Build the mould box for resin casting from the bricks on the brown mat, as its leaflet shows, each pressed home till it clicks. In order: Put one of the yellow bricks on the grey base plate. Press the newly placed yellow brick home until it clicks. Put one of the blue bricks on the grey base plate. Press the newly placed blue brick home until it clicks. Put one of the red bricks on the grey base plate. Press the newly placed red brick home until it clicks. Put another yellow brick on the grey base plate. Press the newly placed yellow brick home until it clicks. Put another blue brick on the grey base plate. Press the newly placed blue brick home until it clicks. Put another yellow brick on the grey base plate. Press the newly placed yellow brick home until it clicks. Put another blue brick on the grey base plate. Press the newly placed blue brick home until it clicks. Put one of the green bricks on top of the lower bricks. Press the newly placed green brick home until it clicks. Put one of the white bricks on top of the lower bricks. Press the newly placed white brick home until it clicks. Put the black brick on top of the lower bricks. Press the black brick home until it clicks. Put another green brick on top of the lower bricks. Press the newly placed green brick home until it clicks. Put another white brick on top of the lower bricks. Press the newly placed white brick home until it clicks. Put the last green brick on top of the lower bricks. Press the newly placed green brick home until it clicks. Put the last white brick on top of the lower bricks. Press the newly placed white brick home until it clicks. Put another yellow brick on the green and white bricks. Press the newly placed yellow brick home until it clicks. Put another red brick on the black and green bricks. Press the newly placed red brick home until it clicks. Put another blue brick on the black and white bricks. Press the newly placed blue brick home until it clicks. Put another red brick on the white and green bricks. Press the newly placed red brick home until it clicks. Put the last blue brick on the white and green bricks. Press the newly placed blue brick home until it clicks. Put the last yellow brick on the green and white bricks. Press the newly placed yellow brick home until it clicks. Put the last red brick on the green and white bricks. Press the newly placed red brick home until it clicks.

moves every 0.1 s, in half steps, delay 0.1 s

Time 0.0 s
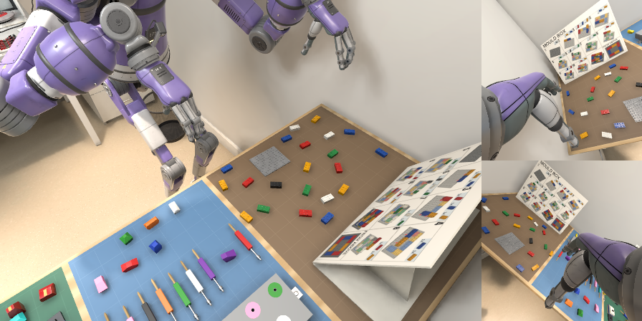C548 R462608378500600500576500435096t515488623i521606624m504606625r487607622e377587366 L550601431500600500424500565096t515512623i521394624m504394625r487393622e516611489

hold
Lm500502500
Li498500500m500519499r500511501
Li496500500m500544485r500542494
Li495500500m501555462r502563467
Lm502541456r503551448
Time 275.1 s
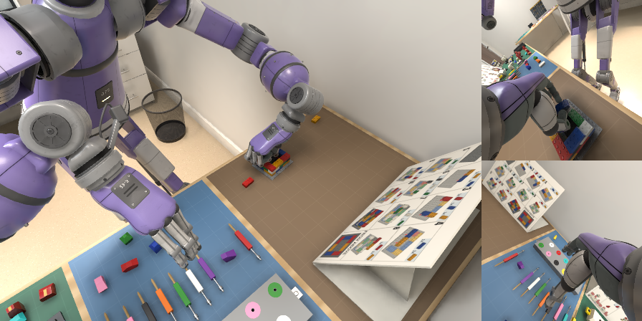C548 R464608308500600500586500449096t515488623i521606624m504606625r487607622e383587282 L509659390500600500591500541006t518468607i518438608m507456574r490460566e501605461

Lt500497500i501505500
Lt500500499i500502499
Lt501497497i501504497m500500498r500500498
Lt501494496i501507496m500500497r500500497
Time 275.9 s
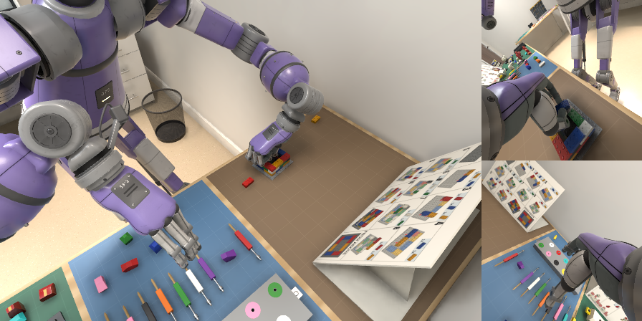C548 R464608308500600500586500449096t515488623i521606624m504606625r487607622e383587282 L509659390500600500591500541004t518467606i518440608m507456569r490459561e501605461

Lm500500497r500500497
hold
L500498500i502508496m500500497r500499497
L500494500
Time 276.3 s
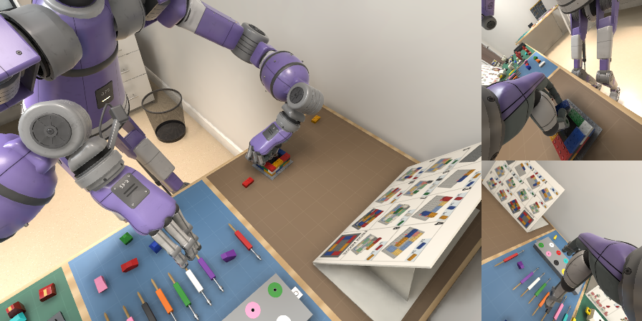C548 R464608308500600500586500449096t515488623i521606624m504606625r487607622e383587282 L509659390500600500591500541004t518467606i518441608m507456566r490459558e501605461

hold
Lm500499498r500499499
hold
hold
L500494500
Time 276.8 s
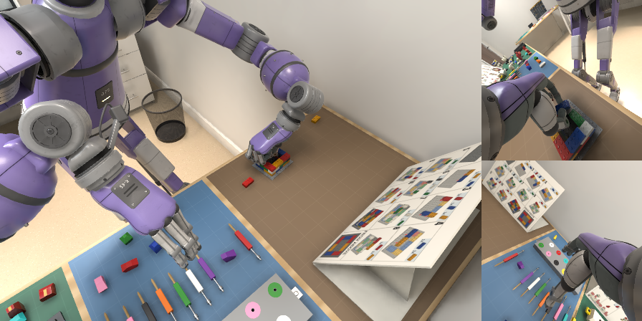C548 R464608308500600500586500449096t515488623i521606624m504606625r487607622e383587282 L509658390500600500591500541004t518467606i519441608m507455563r490458556e501605462

L500490498500498500500
L499490496500480500500
L497494495502462501500
L495498495502450501500
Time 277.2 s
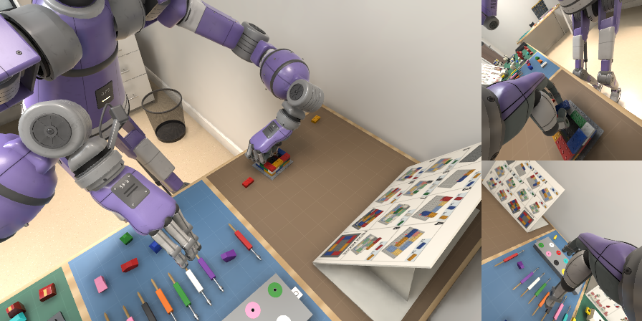C548 R464608308500600500586500449096t515488623i521606624m504606625r487607622e383587282 L509656390500600500587500549004t518467606i519441608m507455563r490458556e500605464

L497498495502454501500
L497498495500470502500
hold
hold
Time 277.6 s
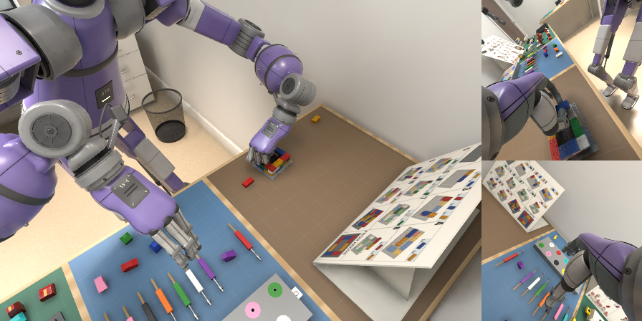C548 R464608308500600500586500449096t515488623i521606624m504606625r487607622e383587282 L508656389498600501571500570004t518467606i519441608m507455563r490458556e498605469

hold
L500506502500498498500
L500512502
L502512500498498499500
